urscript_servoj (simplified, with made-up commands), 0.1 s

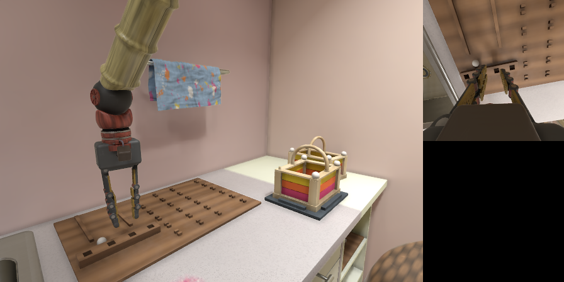R joints -16 27 31 77 -1 45 21, 643 178 84, -1 -2 -100, -7 -100 2, 34. Torso joints 329. Base. Camera 115 313 351, 78 -60 -18, -61 -79 -1
servoj([-0.2877, 0.4781, 0.5411, 1.3468, -0.0187, 0.7794, 0.3683])
rq_move(188)
set_torso([0.329])
set_base([0.000, 0.000, 0.0000])

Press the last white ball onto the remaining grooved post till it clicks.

servoj([-0.3339, 0.5565, 0.5236, 1.2728, -0.0121, 0.7824, 0.3575])
